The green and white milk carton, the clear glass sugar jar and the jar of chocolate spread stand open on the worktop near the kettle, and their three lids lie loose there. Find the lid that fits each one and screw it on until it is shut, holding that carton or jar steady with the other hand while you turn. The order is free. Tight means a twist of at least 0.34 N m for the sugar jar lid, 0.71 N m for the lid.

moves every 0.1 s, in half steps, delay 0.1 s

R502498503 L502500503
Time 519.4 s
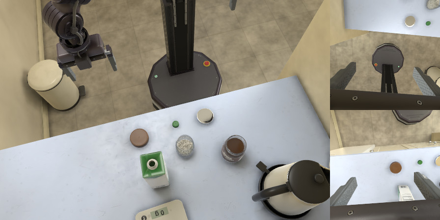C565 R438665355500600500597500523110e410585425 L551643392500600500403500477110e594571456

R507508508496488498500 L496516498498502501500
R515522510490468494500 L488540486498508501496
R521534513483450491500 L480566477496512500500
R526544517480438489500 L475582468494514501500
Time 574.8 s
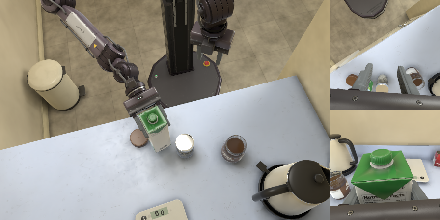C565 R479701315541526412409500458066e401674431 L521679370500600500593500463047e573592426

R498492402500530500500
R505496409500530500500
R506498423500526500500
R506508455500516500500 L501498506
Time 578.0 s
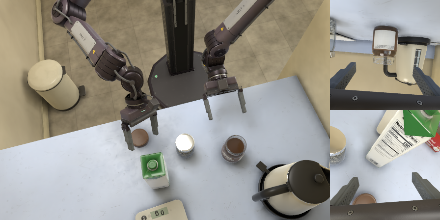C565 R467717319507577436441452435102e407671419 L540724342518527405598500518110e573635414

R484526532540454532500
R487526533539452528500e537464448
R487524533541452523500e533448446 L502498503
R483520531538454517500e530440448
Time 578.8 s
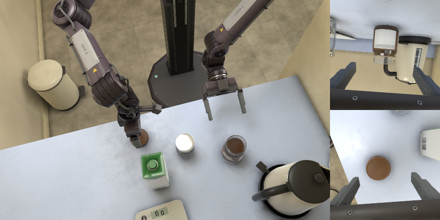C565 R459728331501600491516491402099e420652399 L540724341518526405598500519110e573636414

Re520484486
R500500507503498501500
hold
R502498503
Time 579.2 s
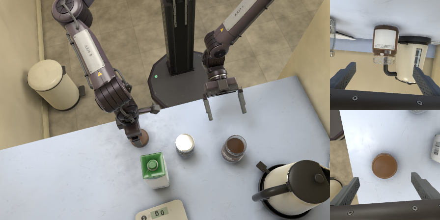C565 R458729332500600500526500403099e423646396 L540724342518526405598500519110e573636414

hold
hold
hold
R503498505
hold
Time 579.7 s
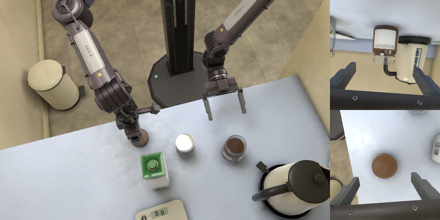C565 R458729332500600500526500403099e424646396 L540724341518526405598500519110e573636414

R501498506
hold
hold
R502526503e515502494 L506526471
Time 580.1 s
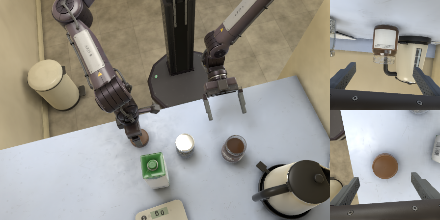C565 R458729333500600500526500403099e423646396 L540724342518526405598500519110e573636414

R502556503e519506493 L511552436e469544502
R501568502e523508491 L510554422e492564509
R499564503498500501493e523508491 L514544425e500568512
R502546503e521506492 L516528428e489558513
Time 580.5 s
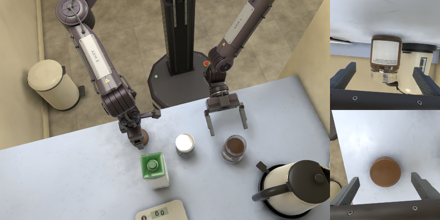C565 R458741333500600500526500403099e426647395 L542734328519526405598500519110e570644415

R501530506499500498487e519508493 L513510435500502500486e484550512
R500524504e520508495 L509500448e488542511
R499524505e522510494 L508498465e494534510
R502512503 L506498483
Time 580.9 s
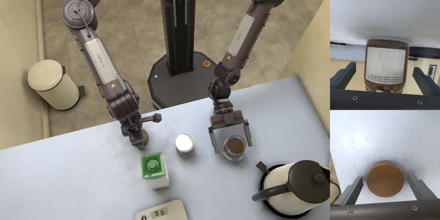C565 R458749333500600500526500403086e428649394 L544737313518526405598500518110e568656417

hold
hold
R500496504498500501460 L500498504498500501460
R499498505498500501460 L502496503498500501460
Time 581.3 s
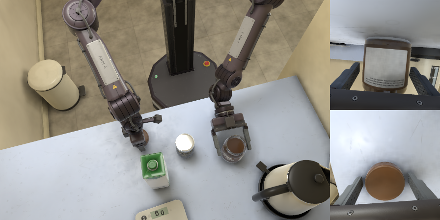C565 R458750333500600499526499403086e428649394 L545737312518526405598500518082e568656418

R500498504500500500460 L502498503500500500460
L502498503500500500490
L502498503500500500490
R502498503501500502460 L502498503500500500490
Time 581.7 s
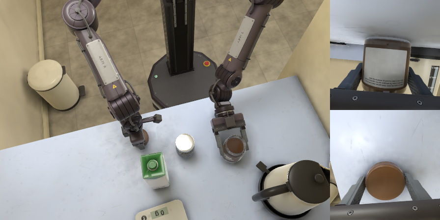C565 R458750333500600499526499403072e428649394 L545737312518525405598500518077e568656418

R502492503501500502490 L502496503
R502468503500500500490e503478494 L502486503
R508442507499500498490e492456493 L498476508e512488497
R534428519498492501500e499442491 L481470532500504500500e528482496
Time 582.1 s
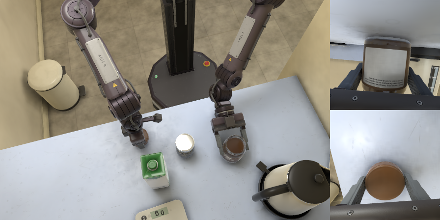C565 R459744332500600500526500403071e427644394 L544736313518526405598500518077e570655417

R562428531500484500500e514444488 L461476560498510501500e533484497
R577430536500482500500e527446487 L450484577498512501500e531490501
R581436536500482500500e533456485 L446492582497512499500e514494501
R584440532500480500500e541456488 L443494581497514499500
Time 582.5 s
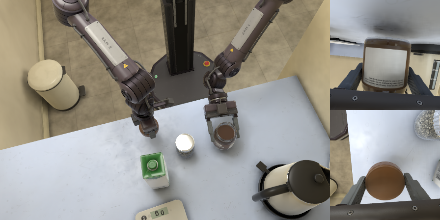C565 R474729339500600499538499408071e429631392 L534733328510526404599500510077e577650417

R584446530501480502500e549462485 L445498576500512500500
R588450525501480502500e558472485 L463506552500508500500
R595456521502478499500e573468486 L481514527498504501500
R600468514500478500500e585474488 L495518512
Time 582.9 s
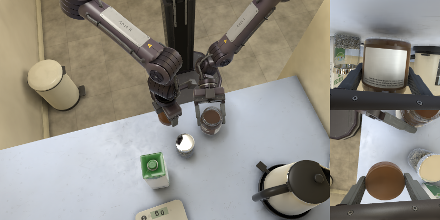C565 R493719344500600500553500415071e440623390 L525735339504526404600500504077e574649416

R604472504500480500500 L500512504
R605480502500480500500
R602486501500480500500e609492504
R590488499499484498500e603492510
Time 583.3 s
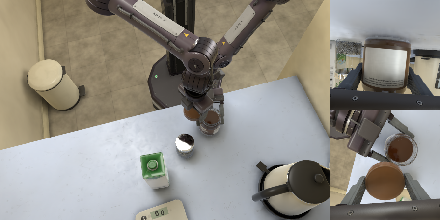C565 R516714344500600500565501424071e461620389 L525737339504526404600500504077e573651416

R569490499499488498500e580504511 L500496504
R538508501499492498500
R509526504
R497532502
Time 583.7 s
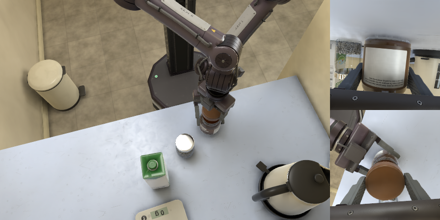C565 R526715344500600500570500428071e471620390 L526737339503526404600501504077e573651417

R497530502
R498518504
R499506505498500501500
hold
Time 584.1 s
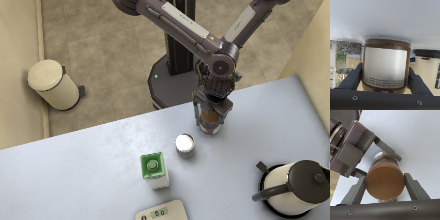C565 R525721343500600500570500428071e472624390 L525737339503526404600501504077e573651416

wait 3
R498498504
L498496501
R498498504
hold
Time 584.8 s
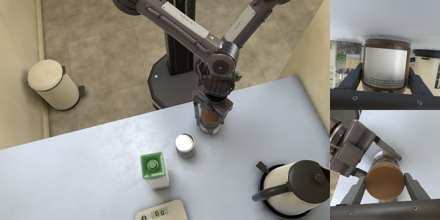C565 R525721343500600499570499428071e471624390 L525737339504526404600500504077e573651417

hold
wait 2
R499504503
R499508503
R499508503
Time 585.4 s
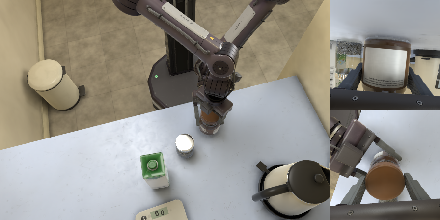C565 R525721343500600499570500428071e472624390 L525737339503526404600500504077e573651417

R499506503
R499508505
R499508505
R498508504
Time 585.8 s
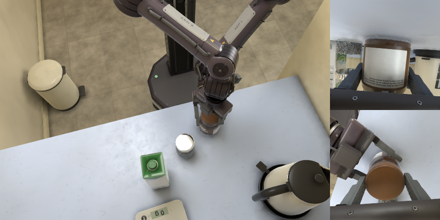C565 R525723343500600499570500428071e472625390 L525737339503526404600501504077e573651417

R499508503
R500508504
R500504504
R498500504
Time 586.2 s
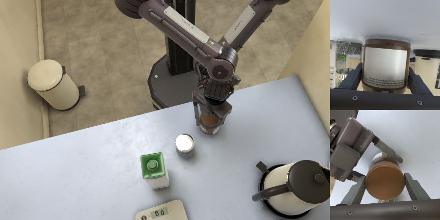C565 R525726343500600499570500428071e473627390 L525737339503526403600501504077e573651417

hold
hold
hold
R499500503500546500500 L502496503
